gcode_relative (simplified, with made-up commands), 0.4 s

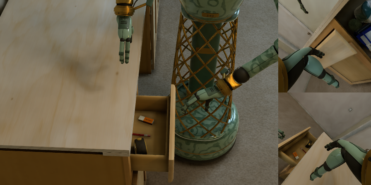R 338 -262 846, 0 0 -100, 100 0 0, 81, tips 13 -10 103, 18 89 104, 3 90 105. L 371 -25 620, 17 -33 -93, -43 82 -37, 81, tips 13 10 103, 18 -89 104, 3 -90 105. Camera 1336 -47 1728, -67 -12 -73, -14 99 -4

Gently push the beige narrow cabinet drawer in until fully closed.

T1 G91 G1 X-0.4 Y-0.1 Z0.1
T2 G91 G1 X1.3 Y-23.2 Z-8.2 A0.0 B-0.5 C-1.1 S80.6
